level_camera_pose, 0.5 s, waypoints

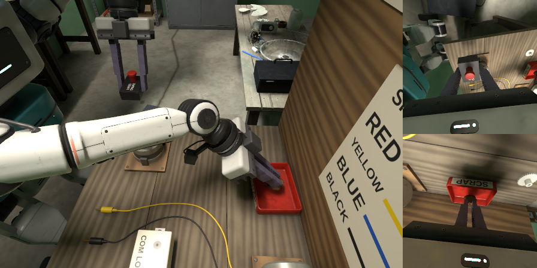R 166 460 283, 68 73 -4, 6 0 100, 11. L -190 356 512, -2 93 -36, 100 0 -6, 50. Base. Camera 516, -1 73 68, 100 1 0
R541615321568573496506500600011 L453589378498593464600500494050 B500500500

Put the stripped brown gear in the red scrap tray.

R541621321568573496506500600000 L452589378498593464600500495040
